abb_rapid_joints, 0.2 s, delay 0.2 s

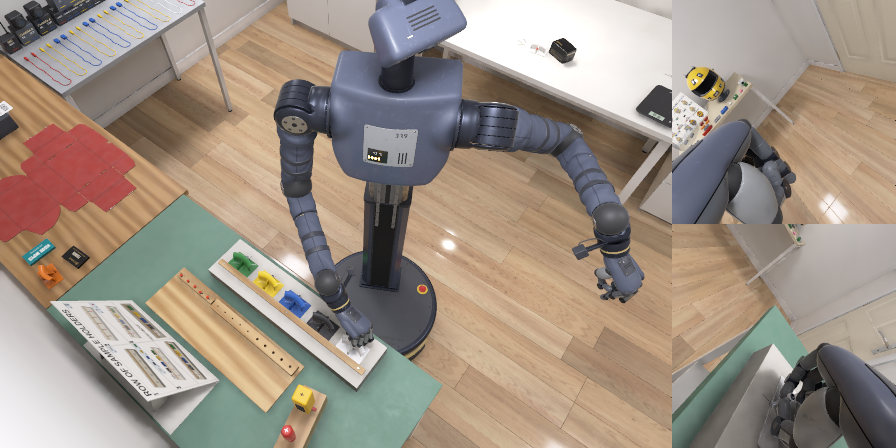R joints -6 9 -28 89 -150 36 123, 412 -28 62, 32 0 -95, 39 91 13, 0, tips 17 37 106, 19 53 108, 7 43 70, -10 41 62, -21 40 56. L joints -44 42 53 125 40 -75 36, 301 566 343, 1 0 -100, -75 -67 0, 0, tips 21 -44 80, 18 -47 124, 6 -44 74, -10 -40 66, -22 -38 60. Torso joints 941. Base. Camera 897 37 1444, -53 -12 -84, -17 98 -3
T_ROB_R: MoveAbsJ [-5.5,9.4,-28.4,88.8,-149.5,36.5,122.5], vmax, fine, tool0;
T_ROB_R: g_MoveTo 0.0;
T_ROB_R: Set_thumb [17.4,36.9,105.6];
T_ROB_R: Set_index [19.0,52.7,107.9];
T_ROB_R: Set_middle [6.6,43.3,70.0];
T_ROB_R: Set_ring [-10.3,40.9,62.4];
T_ROB_R: Set_little [-21.5,40.2,56.4];
T_ROB_L: MoveAbsJ [-44.3,42.0,52.6,124.8,40.1,-74.7,35.6], vmax, fine, tool0;
T_ROB_L: g_MoveTo 0.0;
T_ROB_L: Set_thumb [20.8,-44.1,80.3];
T_ROB_L: Set_index [17.6,-46.8,124.2];
T_ROB_L: Set_middle [6.1,-43.6,74.5];
T_ROB_L: Set_ring [-9.5,-40.4,66.3];
T_ROB_L: Set_little [-22.4,-38.5,59.8];
Set_torso [940.6];
Set_base [0.0,0.0,0.0];

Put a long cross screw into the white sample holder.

T_ROB_R: MoveAbsJ [-6.5,9.2,-27.9,91.0,-150.7,37.7,123.1], vmax, fine, tool0;
T_ROB_R: Set_thumb [17.7,38.9,105.5];
T_ROB_R: Set_index [19.1,51.4,107.2];
T_ROB_R: Set_middle [6.6,43.3,70.1];
T_ROB_R: Set_ring [-10.5,41.1,62.3];
T_ROB_R: Set_little [-21.0,39.6,56.8];
T_ROB_L: Set_thumb [21.6,-44.4,80.4];
T_ROB_L: Set_index [16.9,-48.6,125.2];
T_ROB_L: Set_middle [6.0,-43.2,74.0];
T_ROB_L: Set_ring [-9.7,-39.8,66.7];
T_ROB_L: Set_little [-22.5,-38.9,60.3];
